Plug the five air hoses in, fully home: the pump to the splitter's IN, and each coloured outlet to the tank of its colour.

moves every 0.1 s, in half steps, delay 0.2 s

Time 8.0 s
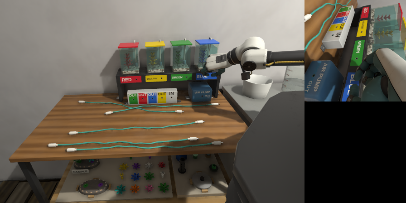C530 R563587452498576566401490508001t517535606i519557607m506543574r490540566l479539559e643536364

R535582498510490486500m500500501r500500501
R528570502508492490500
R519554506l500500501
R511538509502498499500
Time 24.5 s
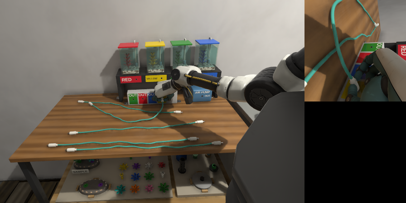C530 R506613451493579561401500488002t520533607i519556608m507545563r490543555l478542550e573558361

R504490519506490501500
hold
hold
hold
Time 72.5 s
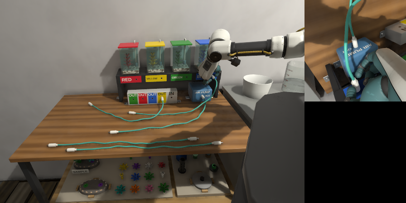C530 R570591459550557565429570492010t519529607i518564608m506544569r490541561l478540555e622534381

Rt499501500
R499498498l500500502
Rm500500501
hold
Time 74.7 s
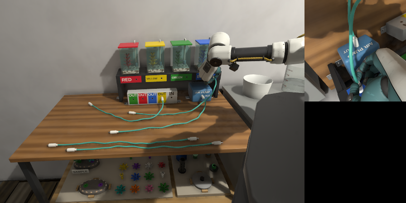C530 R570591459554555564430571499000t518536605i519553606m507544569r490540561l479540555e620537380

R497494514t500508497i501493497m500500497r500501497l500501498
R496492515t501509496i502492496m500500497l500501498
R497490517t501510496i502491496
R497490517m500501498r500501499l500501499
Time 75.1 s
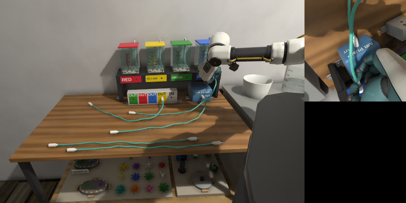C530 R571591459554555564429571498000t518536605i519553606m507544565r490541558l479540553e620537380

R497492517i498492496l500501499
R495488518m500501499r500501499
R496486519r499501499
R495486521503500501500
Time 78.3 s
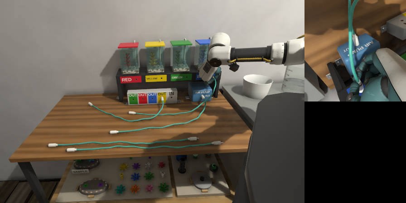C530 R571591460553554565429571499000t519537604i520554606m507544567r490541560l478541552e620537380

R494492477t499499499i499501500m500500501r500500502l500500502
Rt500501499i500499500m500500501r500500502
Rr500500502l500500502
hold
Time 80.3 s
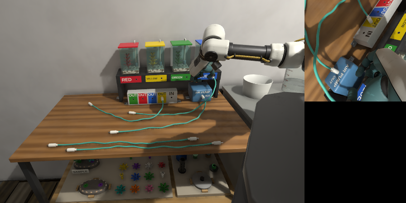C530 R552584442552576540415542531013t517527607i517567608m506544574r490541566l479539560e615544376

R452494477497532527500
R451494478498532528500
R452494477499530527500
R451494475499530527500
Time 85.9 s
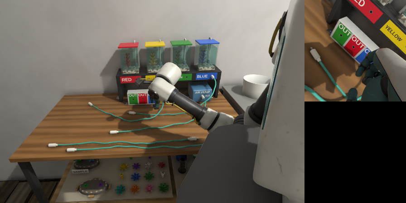C530 R496608429491599507474491596013t517527607i517567608m506544574r490541566l479539560e564593356

R462496504494518519500
R449498506494524526500
R444500507495526528500
R444504507493528529500
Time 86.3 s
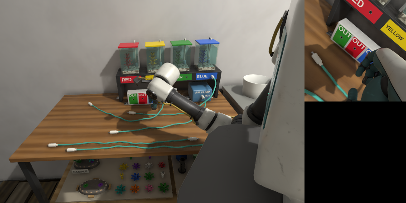C530 R491608430484599505482492598013t517527607i517567608m506544574r490541566l479539560e559593355

R444506507492528527500
R447516507492526527500
R449522506492526527500
R463530503495518521500
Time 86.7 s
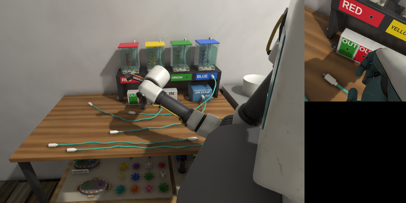C530 R480609431468595505500495600013t517527607i517567608m506544574r490541566l479539560e553592354

R477530501499512513500
R492522498
hold
R501498497500500500500
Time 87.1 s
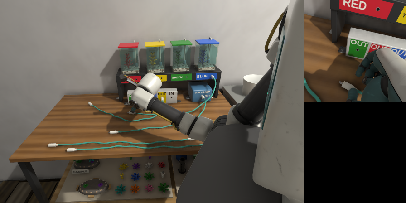C530 R472615433456590506514500599013t517527607i517567608m506544574r490541566l479539560e548591352

hold
hold
R498510497500508500500
R495522496500516500500
R495526496
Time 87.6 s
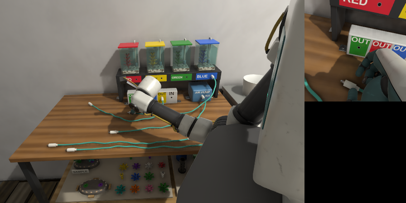C530 R471616433455589507515500599013t517527607i517567608m506544574r490541566l479539560e548591352

R498520497
R501516497
R502512499
hold
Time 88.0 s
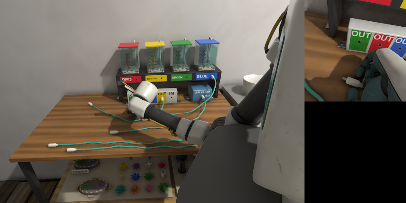C530 R470621433456589510522500598013t517527607i517567608m506544574r490541566l479539560e546591350

hold
Rt499499500
Rt499505500i500495500
hold
hold
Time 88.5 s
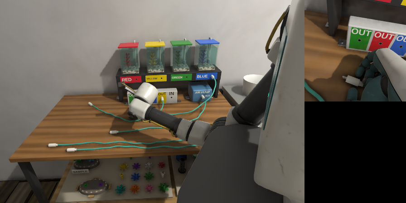C530 R470622433456589510522500598013t518527606i518566607m506544574r490541566l479539560e546591350

Ri501495500
hold
Rt499498501i500496501
Rt499496501i500496501
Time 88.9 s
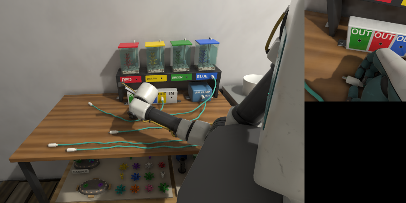C530 R470622433456589510522500598006t518532606i518561607m506544574r490541566l479539560e546591350

Ri500496501
Ri501495500
Ri501495500
Ri501495500
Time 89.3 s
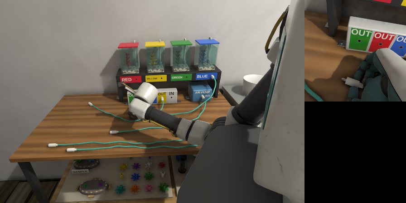C530 R471622433456589510522500598006t518530606i519557608m506544574r490541566l479539560e546591351

Rt500501500i500499499
Rt500504499i500498498m500500498r500500498l500501498
Rt500507498i500496497m500500497r500500497l501500497
R501500494t500505498
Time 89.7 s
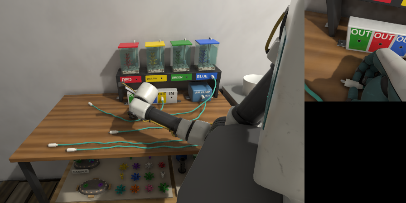C530 R470622433456589510522500598005t518529606i519554608m506544574r490541566l479539559e546591350

R502492496t500505498i501494497m500500497r500500497l501500497
R502482496i501493497m500500497r500500497
R501474497t499502499i501494497m500500497l500500498
R499470498t499500499i501495498m500500497r500500497l500500498
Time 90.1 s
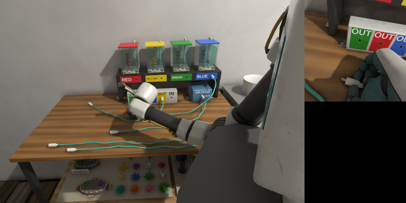C530 R471621433456589510522500598002t518533606i519555608m506544570r490540562l479539556e546591350

R501472497t499499500i501496498m500500497l500501498
R501476497t500499499i501495497r500501498l500501499
Rt500500499l500501500
Rt500501499
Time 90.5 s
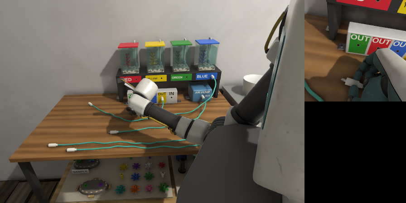C530 R471617433456589510522500598003t518532607i519555609m506544566r490540559l479540553e545591351

hold
hold
R507484503497510499500t500504498i501495497
R512474506494522499500i501494497m500500499r499501499l500501499
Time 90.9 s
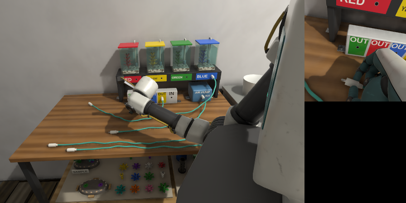C530 R471616433456589510522500598003t518531606i519555608m506544566r490541559l479541553e545591351

R516474509493530497500m500501498r499501498l500501498
R517484507493536497500
R517488507492538498500m500501498r500501498
R520490508491540497500
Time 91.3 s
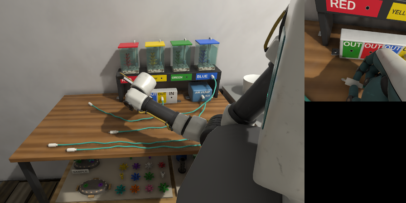C530 R473613434459590513536503593002t518533606i519555608m506545564r490542557l478541552e541589352

R522492507493540497500
R522494507493540497500
R522496504493540497500
R523494506496540498500
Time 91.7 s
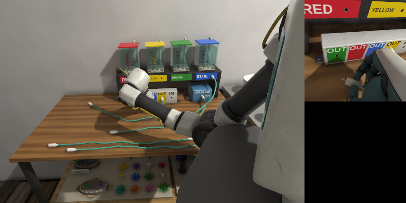C530 R477611436463591518557507582002t518533606i519555608m506545563r490543556l478542551e537587355

R525498505496540498500
R525498505498540497500
R524498503498540497500
R524498503498540497500
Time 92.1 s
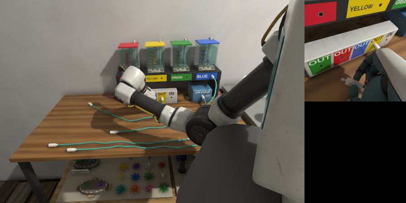C530 R482612438471593524580509560002t518533606i519555608m506545563r490543556l478542551e532583358

R526498502499540496500
R526500502499540496500
R526500502501540494500
R527500503500538493500
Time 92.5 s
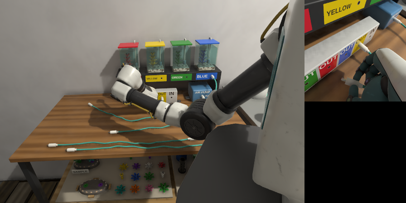C530 R487612439481594530593507535002t518533606i519555608m506545563r490543556l478542551e529580362

R526502506500540493500
R524504510498538494500
R520504515499530496500
R516502520499520496500
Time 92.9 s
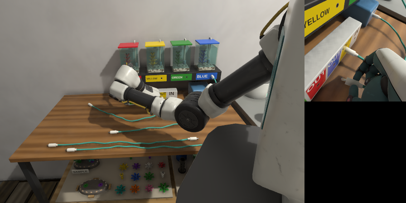C530 R493613441494594534600503509002t518533606i519555608m506545563r490543556l478542551e525574367

R510500515501510497500
hold
hold
hold
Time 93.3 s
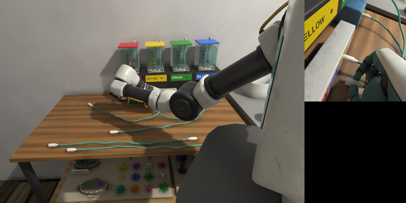C530 R496614445501594534600500496002t518533606i519555608m506545563r490543556l478542551e523571370

hold
R499494503
R500492507t500503498i502492496
R498492511t500504497
R500494510
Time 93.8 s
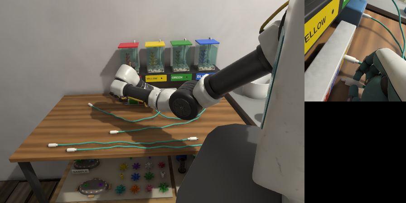C530 R495614445501594534600500497002t518533606i519555608m506545563r490543556l478542551e523571370

R500496510
R501496509
hold
Rt500505496i500491494
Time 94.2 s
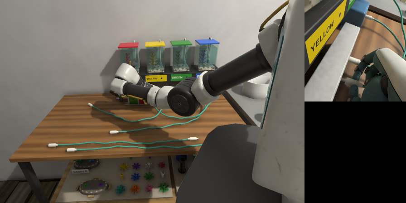C530 R495614448501594534600500497002t518533607i520555609m506545563r490543556l478542551e522568372

Rt501506496i501489494
Rt502507495i502488493
Rt502509494i503487492
Rt503516489i504481486
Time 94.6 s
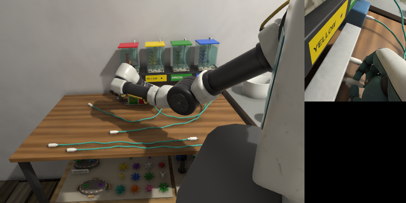C530 R495614448501594534600500497002t517534607i519555609m506545563r490543556l478542551e522568373

Rt504522484i506476480
R501496502504504499500
R503496505510508500500t504525483i506474479
R503494508516512501500
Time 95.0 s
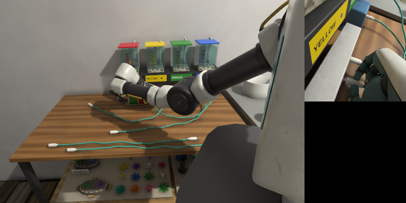C530 R495614448501594534600500497001t517534606i519555609m506545563r490543556l478542551e522568373

R502494511517514500500t504524483
R502494513519514499500
R503492515519514499500
R504492517519514499500
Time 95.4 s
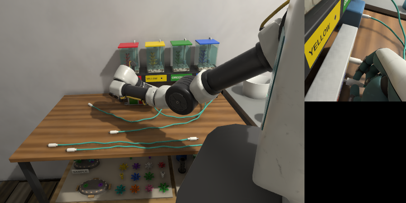C530 R495614449504591542599501489001t516535607i519555609m506545563r490543556l478542551e521567373

R505490518520514498500
R505490518516512499500
hold
hold
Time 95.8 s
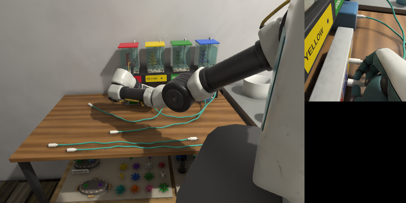C530 R495614450510585553598501480000t513535606i518556609m506545563r490543556l478542551e518564373

hold
hold
R505492507t504513492i503485490
R502494503t500501500i500499500
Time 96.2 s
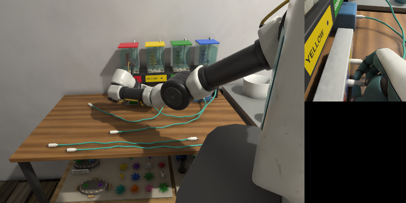C530 R495614451510584553598502479000t513535607i519556609m506545563r490543556l478542551e517563373

R503496501t500498500i500502500
R501498497502498499500t501495500i500504500
R500504486508488497500t502492501i499509499m500499503r500499502l500499502
R501506473512476496500t504492501i499508498m500499506r500499504l500499504
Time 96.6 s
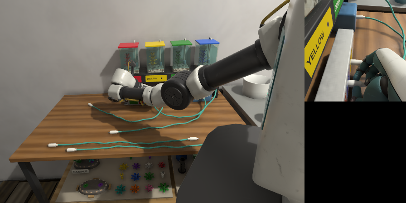C530 R495613452510584554598502479003t512534607i518557610m506545563r490543556l478542551e517563373

R503504462517468496500t504499500i499504499r500499504l500499503
R505502465517468496500t503503499m500500506r500499508l501498503
R503500476512478496500i500499500m500500505r500499507l501498503
Rm500499505r500499508l501499503
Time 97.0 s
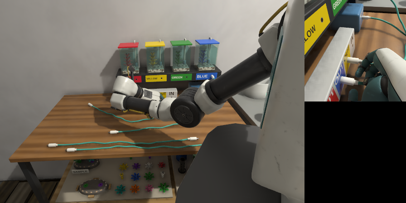C530 R495615447502579562600501495012t516527607i518565608m506544568r490541560l478540555e524574366

Rt501501500r500500505
Rl500500502
hold
Rr500500501
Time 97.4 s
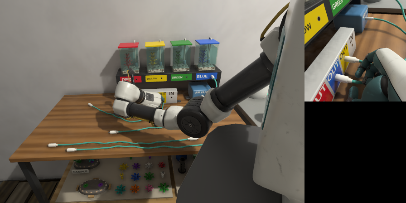C530 R495615446499577564600500502008t517531607i518564608m506543574r490540569l479539558e528579361

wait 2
Rr500500499
hold
R502496496
Rr500500498
hold
Rr500500498
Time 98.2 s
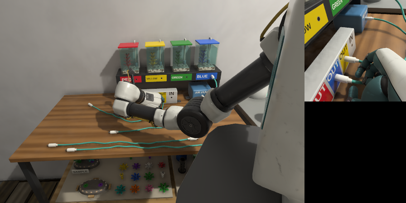C530 R495615445499576564600500502008t518531607i518564608m506543574r490540568l478539559e528579361

Rr500500498
R499496503
R500492510501500502500
R499490513t500505500i501495500
Rr500500501
Ri501495500
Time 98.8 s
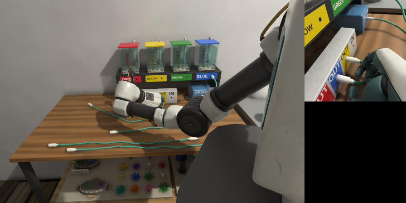C530 R495615447499576565600500502008t518531607i518564608m506543574r490540565l478539559e528579361

Ri500495500
Ri500495500
Rt500496500i500495500
Rt500497499i500499499
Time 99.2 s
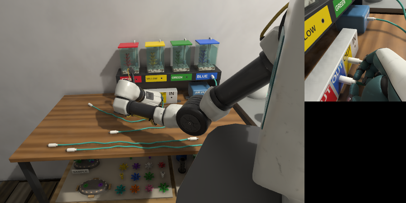C530 R495614447499576565600500502000t518535607i518558608m506543574r490540566l478539559e528579362

Rt500502498i501496497m500500499r500500499
Rt500507497i501493496m500500497r500500497l501501498
Rt501510496i502490495l501501497
Rt501510495i502490494m500500497r500500497
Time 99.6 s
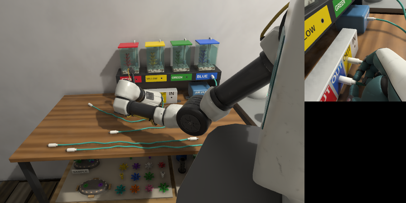C530 R495614447499576565600500502000t518534605i519555608m506543573r490540566l478539559e528579362

Rt501509496i502491495m500500497r500500497l501500498
Rt501508497i502492496m500500497r500500497l500500498
R500496500t500507497i501492496m500500497r500500497l500500498
R498496504t500508496i500491495m500500497r500500497l500500498
